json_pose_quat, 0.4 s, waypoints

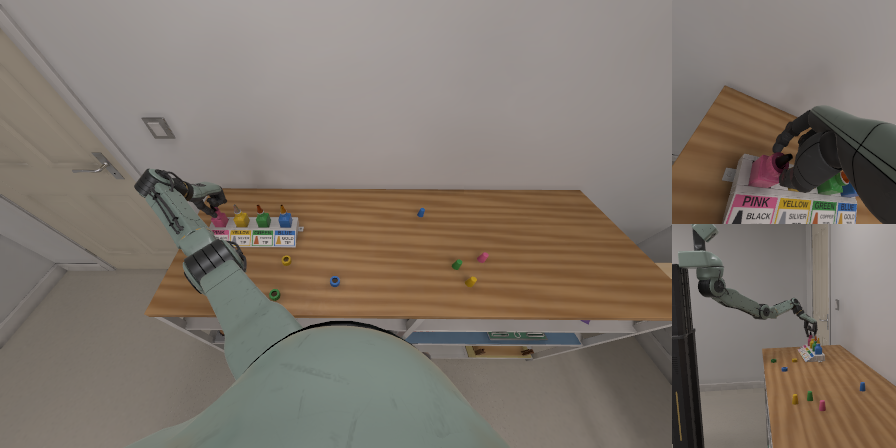R 667 528 122, 0 1 -100, 96 -28 0, 8, tips 4 38 149, 35 76 150, 8 54 84, -13 51 75. Base. Head 5 50. Camera 107 7 758, 64 5 -77, 8 -100 0
{"arm": {"position": [0.667, 0.528, 0.122], "rotation": [0.001, -0.800, -0.600, -0.003], "gripper": 0.008, "thumb": [0.004, 0.038, 0.149], "index": [0.035, 0.076, 0.150], "middle": [0.008, 0.054, 0.084], "ring": [-0.013, 0.051, 0.075]}, "base": [0.000, 0.000, 0.000], "head": [0.080, 0.879]}

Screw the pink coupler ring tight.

{"arm": {"gripper": 0.001, "thumb": [0.021, 0.042, 0.147], "index": [0.023, 0.070, 0.148], "ring": [-0.013, 0.051, 0.074]}, "head": [0.082, 0.880]}
